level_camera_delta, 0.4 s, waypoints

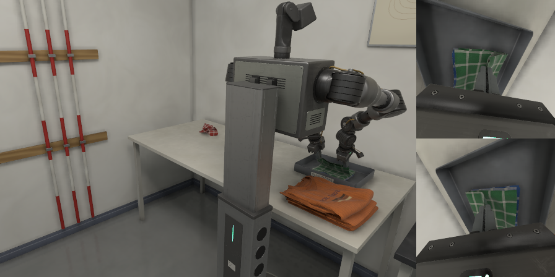R 767 645 1454, 30 89 34, -67 45 -59, 2. L 662 644 1572, 38 89 25, 67 -45 59, 2. Base. Camera 736, 0 32 95, 100 -1 0

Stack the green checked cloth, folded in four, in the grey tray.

R482524486503501495498 L482522486504500497498 B500500500
